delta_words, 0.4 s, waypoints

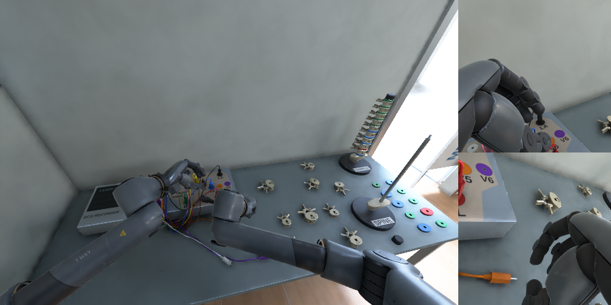R 43 600 403, 0 100 -1, 56 1 83, 8, tips 17 29 108, 25 63 109, 6 44 75, -13 40 67. L -95 446 439, 59 75 29, 5 32 -95, 22, tips 16 -28 124, 25 -66 125, 6 -67 124, -13 -40 66. Base. Camera 668, 0 61 80, 100 0 0

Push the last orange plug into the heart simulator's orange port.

R right 1 down 17 away 5 tipaway 1 cw 3 open 1t500500500i500500500m500500500r500500499 L left 14 up 10 near 54 tipaway 2 cw 1 tipright 7t500500500i500500499m500500500r500500500
